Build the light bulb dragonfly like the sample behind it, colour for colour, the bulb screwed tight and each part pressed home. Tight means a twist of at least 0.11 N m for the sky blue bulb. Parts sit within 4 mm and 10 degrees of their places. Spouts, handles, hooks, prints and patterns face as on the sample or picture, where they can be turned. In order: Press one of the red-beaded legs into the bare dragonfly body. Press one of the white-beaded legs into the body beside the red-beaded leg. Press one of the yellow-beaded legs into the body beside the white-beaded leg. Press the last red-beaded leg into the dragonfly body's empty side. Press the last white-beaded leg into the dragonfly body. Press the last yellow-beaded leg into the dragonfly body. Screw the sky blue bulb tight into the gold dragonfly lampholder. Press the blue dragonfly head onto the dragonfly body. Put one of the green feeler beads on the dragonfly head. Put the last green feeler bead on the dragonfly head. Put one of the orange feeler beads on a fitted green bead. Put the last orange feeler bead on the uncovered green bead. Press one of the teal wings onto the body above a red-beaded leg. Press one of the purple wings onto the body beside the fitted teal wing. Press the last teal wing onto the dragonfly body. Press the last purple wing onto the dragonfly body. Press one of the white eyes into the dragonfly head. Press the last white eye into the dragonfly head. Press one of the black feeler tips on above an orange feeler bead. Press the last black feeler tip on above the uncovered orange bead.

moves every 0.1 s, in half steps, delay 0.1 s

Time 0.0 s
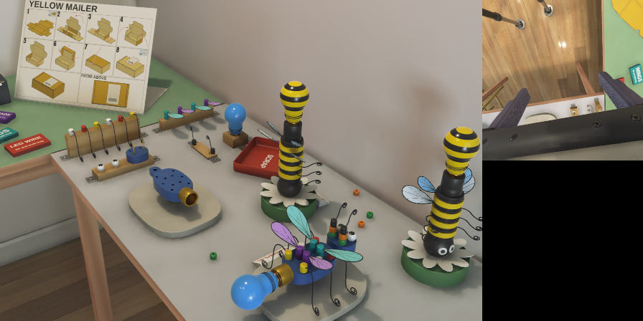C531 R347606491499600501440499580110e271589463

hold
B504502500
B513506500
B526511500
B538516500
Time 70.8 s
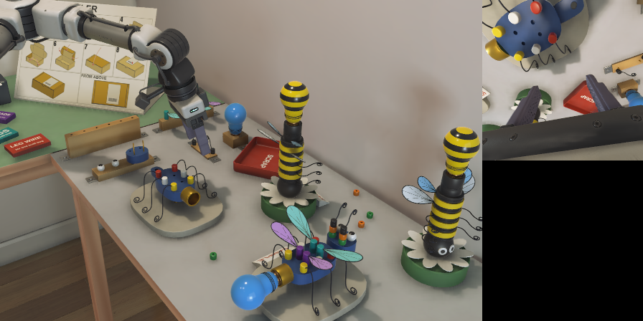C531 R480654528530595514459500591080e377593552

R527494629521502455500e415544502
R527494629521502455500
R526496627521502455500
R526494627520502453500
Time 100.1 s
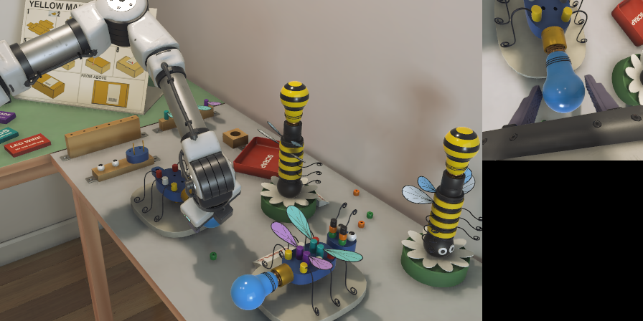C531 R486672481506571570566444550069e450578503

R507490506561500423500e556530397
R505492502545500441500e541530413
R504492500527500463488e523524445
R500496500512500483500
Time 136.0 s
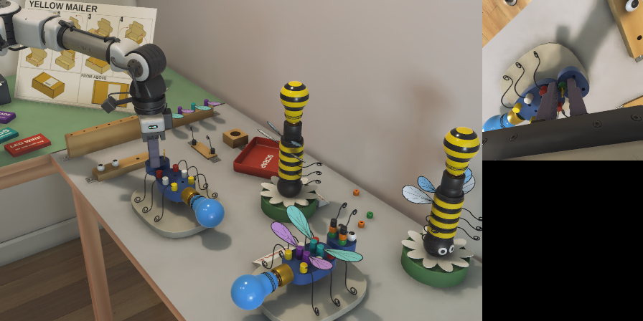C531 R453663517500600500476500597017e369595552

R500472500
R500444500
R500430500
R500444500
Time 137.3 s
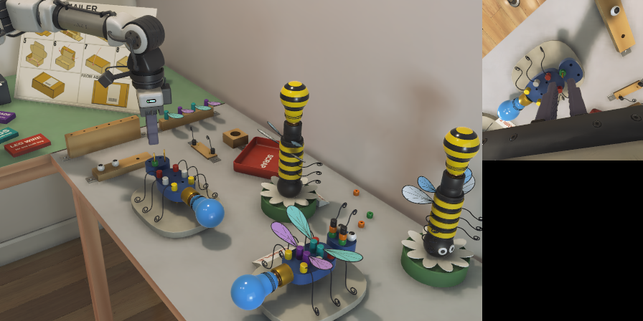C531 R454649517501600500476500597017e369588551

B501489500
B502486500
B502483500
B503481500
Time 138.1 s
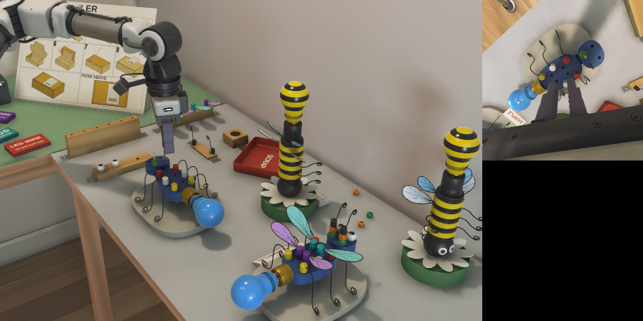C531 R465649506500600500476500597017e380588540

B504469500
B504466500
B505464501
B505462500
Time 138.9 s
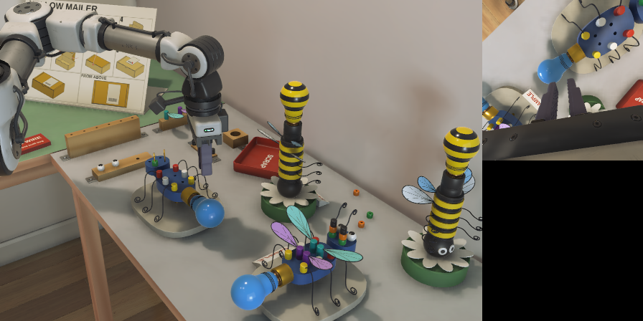C531 R487649483500600500476500597017e402588517

B506455501
B506454500
B506454500
B506453500
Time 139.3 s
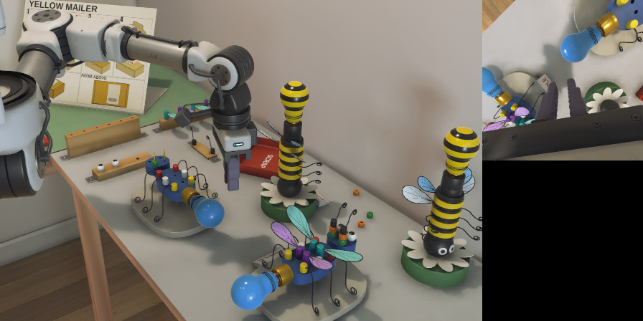C531 R500649470500600500476500597017e415588504

B506453501
B506452501
B506453501
B506453500
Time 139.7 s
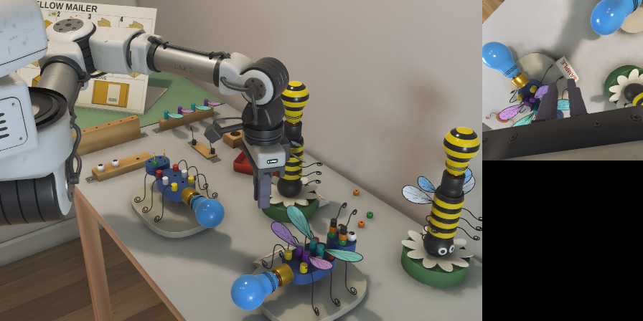C531 R514649456500600500476500597017e429588490

B506453500
B506453500
B506454501
B506456501
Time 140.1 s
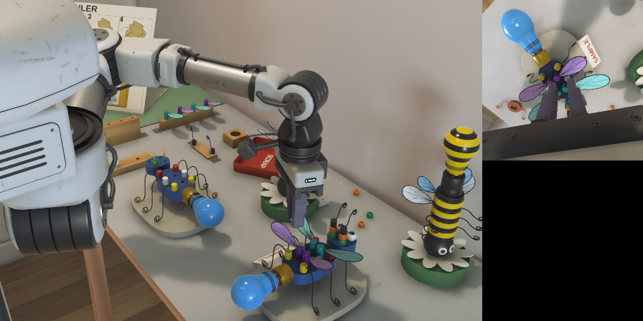C531 R528649442500600500476500597017e443588475

B506457500
B506458500
B505459500
B505461501
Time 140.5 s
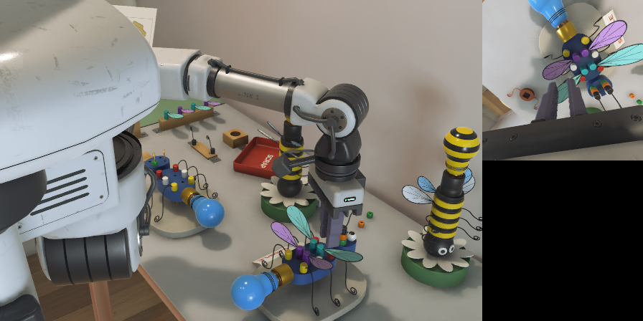C531 R541649429500600500476500597017e455588463

B505463501
R500500500 B505465500
B504466500
B504468500
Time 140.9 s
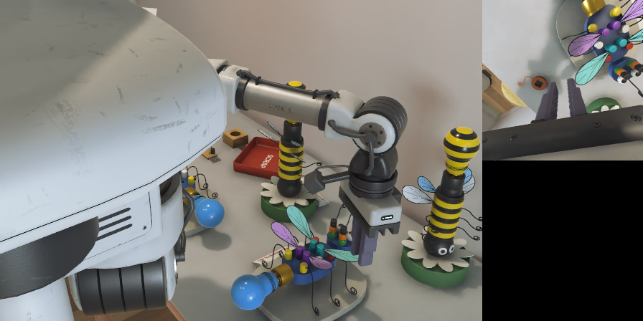C531 R551649419500600500475500597017e466588452

B504471501
B503474500
B503476500
B503479500
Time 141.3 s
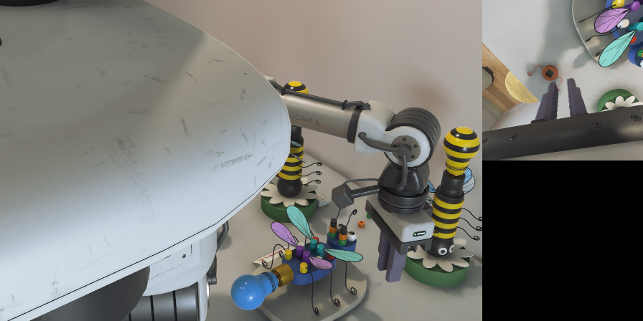C531 R559649411500600500475500597017e474588444

B503481500
B502484500
B501487500
B501490500
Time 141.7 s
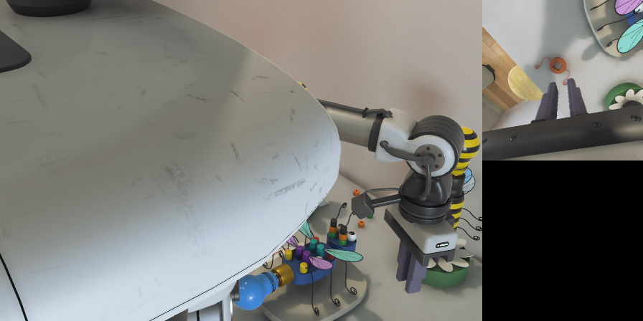C531 R564649406500600500475500597017e479588439

B501493500
B501496501
hold
hold
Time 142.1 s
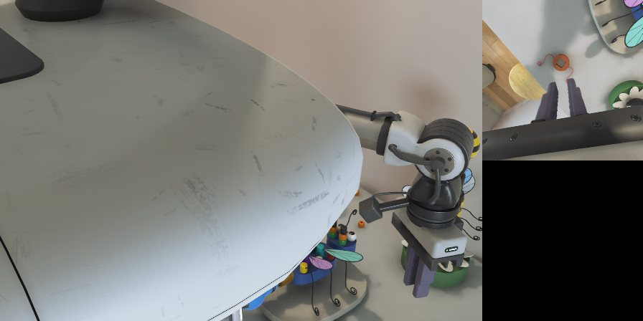C531 R566649404500600500475500597017e480588438

hold
hold
R498488505
R494476516500496500506
R488462541500492500500
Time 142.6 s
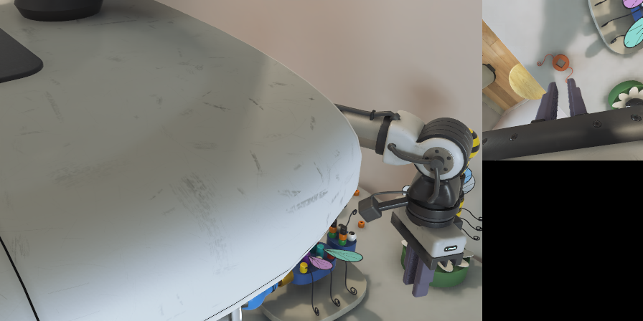C531 R565648405500600500475500597017e479587438

R482456566500488500500
R478466590500482500500e452488492
R476486604500478500500e456494492
R478498609500478500500e466502494
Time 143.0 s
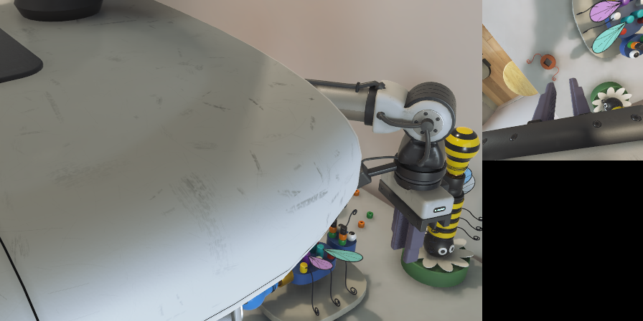C531 R562640420501600500465500594023e470585436

R481500610500478500500e476506496
R488500612501478502500e490506498
R493500612501478502500e503504501
R501504610502478499500e516504506
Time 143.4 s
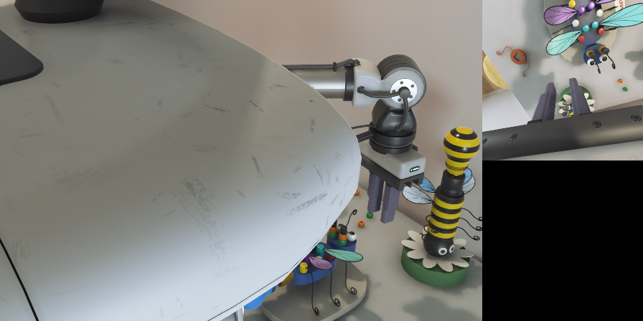C531 R559640444500600499450501587023e468587436

R507510609502478499500e526508508
R515532608502478499500e543518511
R524556608500478500500
R530576607501478502500
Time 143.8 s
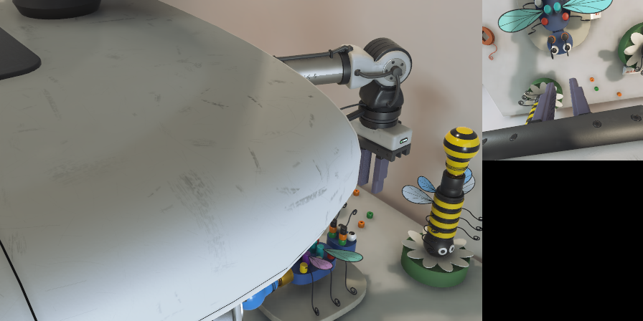C531 R560644466500600499437501578023e476591438

R534588606503478501500
R537592602502478499500
R539594597502480499500e598550498
R531592576503486501500e593544492
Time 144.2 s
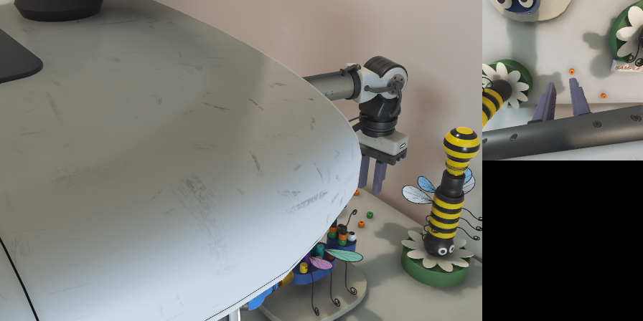C531 R567662488500600499425501567023e494602439

R524584551503490501500
R514564525
R509540509502498499500
R504516503
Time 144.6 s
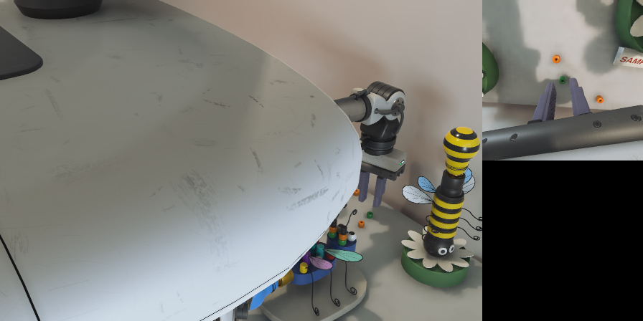C531 R571677498500600499421500562023e505609437

hold
hold
R502500499
hold
R503504501
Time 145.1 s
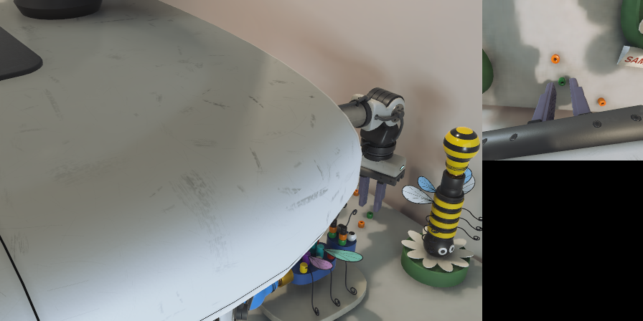C531 R571678498500600500421500562023e505609437

R505510502
R505512502
R505510502
R503508501
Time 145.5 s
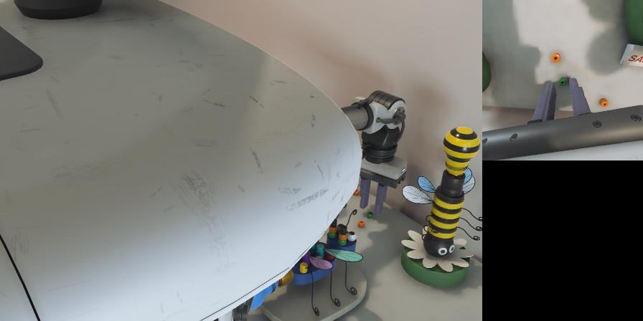C531 R572680498500600500421500562023e507611436

R503508501
R501508502
R502510499
R501512497
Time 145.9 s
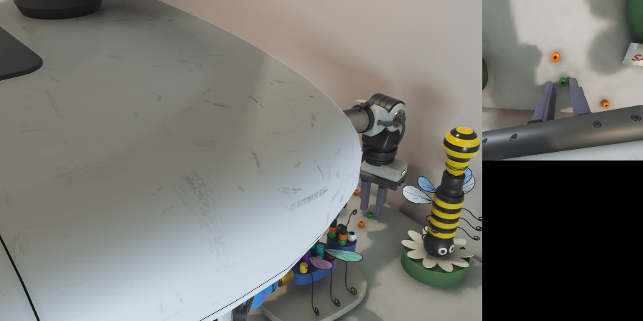C531 R573682499500600500421500562023e508612436

R499512498
R500512500
R500512500
R500512500
